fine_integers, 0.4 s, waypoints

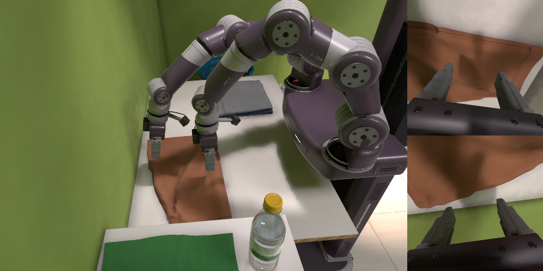R 610 -20 133, 21 1 -98, -5 100 -1, 72. L 431 68 146, 0 0 -100, -5 100 0, 72. Base. Camera 448 699 776, -1 -76 -65, -100 5 -5
61044,-1991,13329,-805,29259,11,7223,43073,6781,14610,-726,31377,33,7227,0,0,0

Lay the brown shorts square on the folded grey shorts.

61874,335,12803,-81,29198,-119,7223,41126,4795,14651,41,31419,62,7227,-11,0,0
